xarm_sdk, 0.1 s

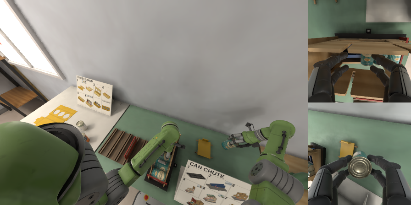R 591 -339 151, 1 39 -92, 27 -89 -38, 34, tips 19 -24 146, 18 26 146, -18 27 146, -18 -26 146. L 388 54 157, 9 0 -100, -100 2 -9, 56, tips 19 36 146, 18 -36 146, -18 -36 146, -18 36 146. Base. Camera 109 28 863, 64 26 -73, 37 -93 0
right.set_servo_cartesian([590.8, -338.6, 151.3, -157.7, -6.8, 14.3])
right.set_gripper_position(231)
right.move_thumb(18.8, -24.4, 146.1)
right.move_index(18.4, 25.9, 146.0)
right.move_middle(-18.4, 27.0, 146.2)
right.move_ring(-18.4, -26.0, 146.2)
left.set_servo_cartesian([387.5, 53.6, 157.0, -175.0, -0.2, -91.0])
left.set_gripper_position(376)
left.move_thumb(18.7, 35.7, 146.2)
left.move_index(18.4, -36.2, 146.3)
left.move_middle(-18.4, -35.8, 146.4)
left.move_ring(-18.4, 35.6, 146.4)
base.move(0.0, 0.0, 0.0)

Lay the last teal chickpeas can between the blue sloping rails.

right.set_servo_cartesian([579.5, -287.5, 172.3, -147.6, -5.9, 14.2])
right.set_gripper_position(134)
right.move_thumb(18.1, -6.6, 140.1)
right.move_index(18.4, 1.4, 137.1)
right.move_middle(-18.4, 1.5, 137.2)
right.move_ring(-18.4, -0.2, 137.2)
left.set_servo_cartesian([386.5, 54.7, 206.8, -169.7, 0.0, -90.5])
left.set_gripper_position(432)
left.move_thumb(18.7, 41.7, 146.2)
left.move_index(18.4, -42.2, 146.3)
left.move_middle(-18.4, -41.9, 146.4)
left.move_ring(-18.4, 41.6, 146.4)
base.move(0.1, 0.0, 0.0)
